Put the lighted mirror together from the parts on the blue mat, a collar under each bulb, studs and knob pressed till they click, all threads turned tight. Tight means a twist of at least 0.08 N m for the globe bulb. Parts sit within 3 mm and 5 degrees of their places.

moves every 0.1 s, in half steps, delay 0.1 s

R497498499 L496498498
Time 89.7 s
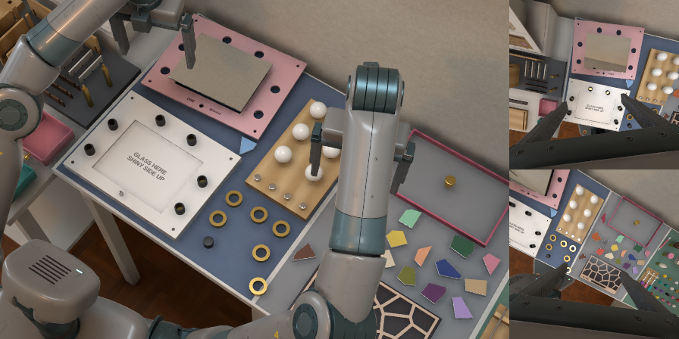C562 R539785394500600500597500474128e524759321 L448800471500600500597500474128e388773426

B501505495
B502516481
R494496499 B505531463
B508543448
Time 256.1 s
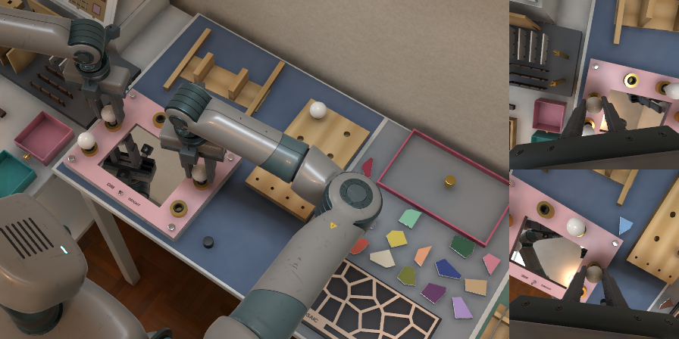C562 R466848429500600500596500474037e537792383 L415848467499600500597500474036e335754458

hold
R501502499501516501500 L501502499500546500500
R501504499500534500500 L501504499500592500500
R501504499500546500500 L501504499500624500500e503508503
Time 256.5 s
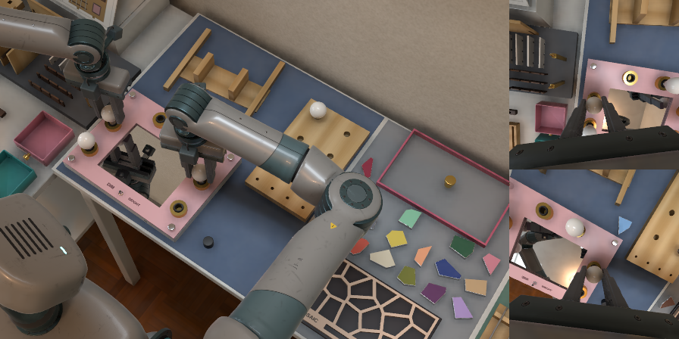C562 R466848429500600500595500469037e537792383 L415848467499600500592501460036e335754458

R500504497500548500500 L501504499500632500500
R500504497500548500500 L501504499500636500500
R500504497500548500500e500506500 L500504500500636500500e499504501
R500504497500550500500 L500504500500636500500
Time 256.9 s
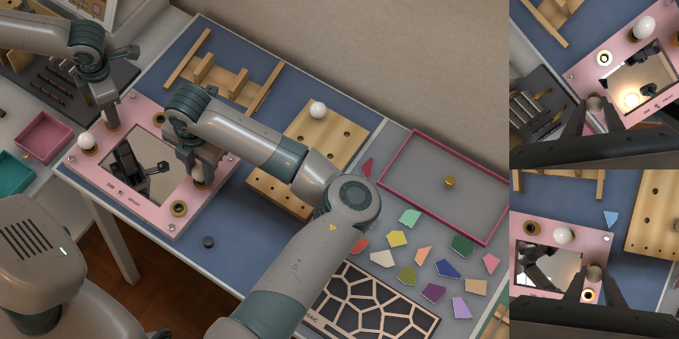C562 R466848429500600500582500443037e536793383 L415849467500600500534500406036e334756458

R500504497500550500500 L500504500500634500500
R500504497500548500500 L500504500500634500500e499508501
R500504497500548500500 L500504500500634500500
R500504497500548500500e504484501 L500504500500636500500e503504503
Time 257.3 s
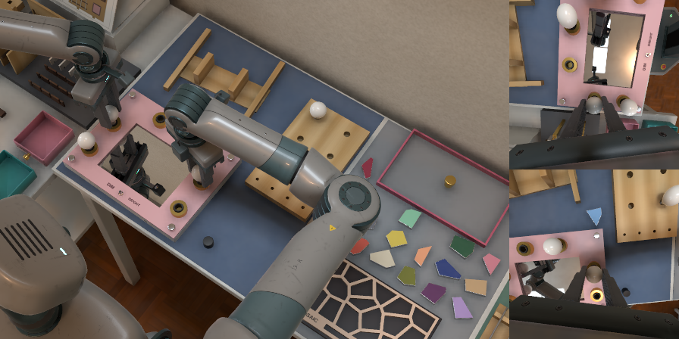C562 R466848429500600500558500419037e536794383 L415849467500600500444500417036e334757458

R500504497500548500500e504478501 L500504500501636499500
R500504497500548500500 L500504500501636499500
R500504497500550500500 L500504500501634499500
R500506497500550500500e500504500 L501504501501634499500e501504501
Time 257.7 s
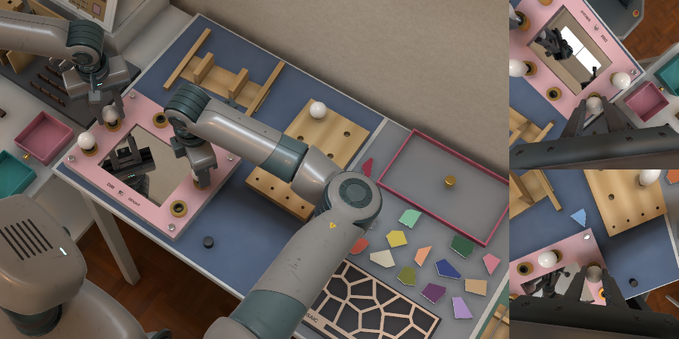C562 R466848429501600500535500406037e536791383 L415849467500600500403500476036e333757458

R500506497500548500500 L501504501501634499500
R500506497500548500500 L501504501501636499500
R500506497500548500500 L501504501500636500500
R500506497500550500500 L501504501500634500500e503506503
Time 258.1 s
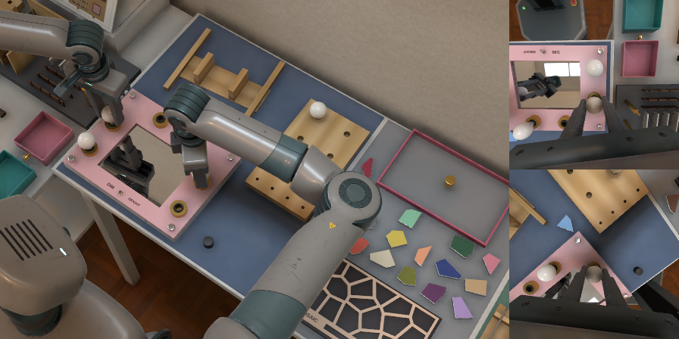C562 R466849429501600500506500400037e536791383 L415849467500600500417501556036e333758458

R500506497501546501500 L501504501500626500500
R500506497500532503500 L503504500501588499500
R500504497499508501511 L503504500501538499510
R500502497500460500500 L503502500500474500500e501498501
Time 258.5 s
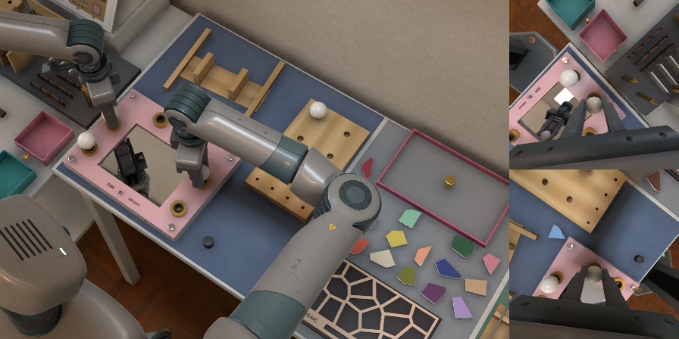C562 R466849429500600500482500402037e536793383 L415849467500600499469501595036e333759458

R500500497500412500500 L501498499500426500500
R500494497501380501500 L500492497500398500500
R501494496500368500500 L500494494500388500500e503494500
R500496497500366500500 L500496497500386500500
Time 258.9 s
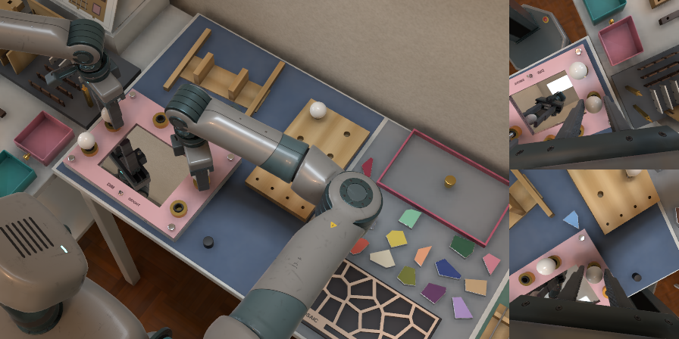C562 R466849429500600500544500410048e537791383 L415849467500600499426501567046e333759458

R501498499500366500500e500482503 L501498499500386500500
R501500499500366500500 L501498499500386500500
R501498499500366500500 L501498499501386501500e506496503
R500498497500366500500 L500498497501386501500
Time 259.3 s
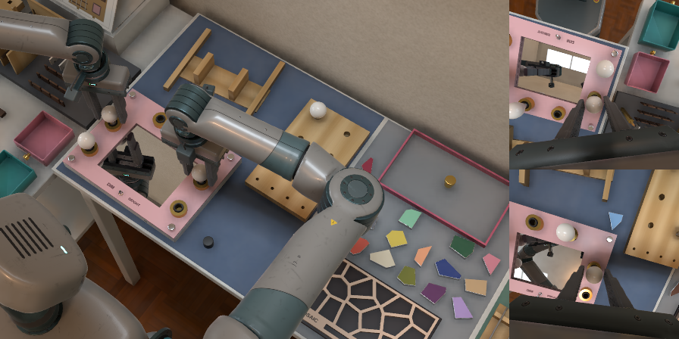C562 R466849429500600500593500463048e537788383 L415849467501600499401501511046e333758458

R500498497500366500500 L500498497501386501500e509496502
R500500497500366500500 L500498497500386500500
R500498497500366500500 L501498499500386500500e504496501
R500498497501366501500 L500498497500386500500
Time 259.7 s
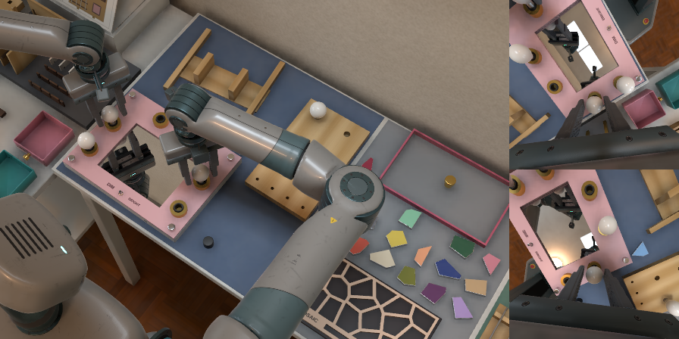C562 R466849429500600500590500544048e537786383 L415849467500600500418500443046e333757458

R500498497501366501500 L500498497500384500500e507494501
R503498497500366500500 L500498497500384500500
R503498497500366500500e497488503 L501498499500386500500
R501498499500366500500 L501498499500386500500
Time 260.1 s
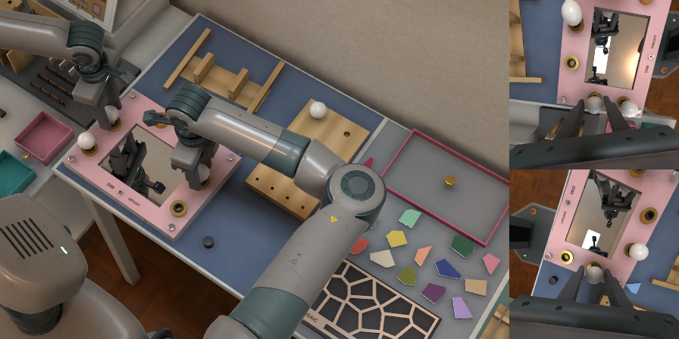C562 R466849429500600500527500596048e538785383 L415849467500600500476500403046e334756458

R500498497500366500500 L500498497500386500500e509496502
R500500497500366500500 L501498496500386500500
R500498497501366501500 L501496496500386500500
R501498499501366501500e500490500 L500498497500386500500e507494501
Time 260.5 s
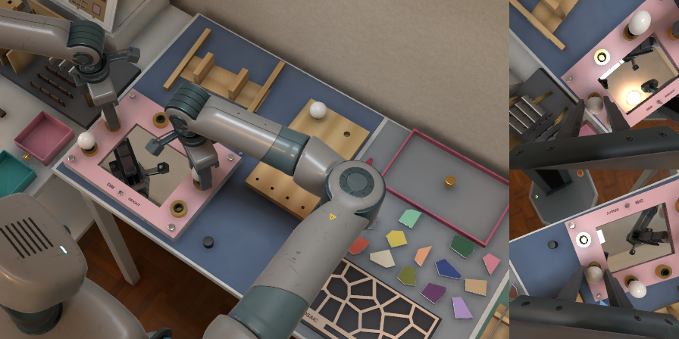C562 R466849429500600499447501585048e538783383 L415849467500600500545500411046e334756458

R501498499501374501500 L500498497500392500500
R501498499500414500500 L501498499500426500500
R500498497500464500486 L500498497500470500486
R500498497500534500500 L500498497500528500500
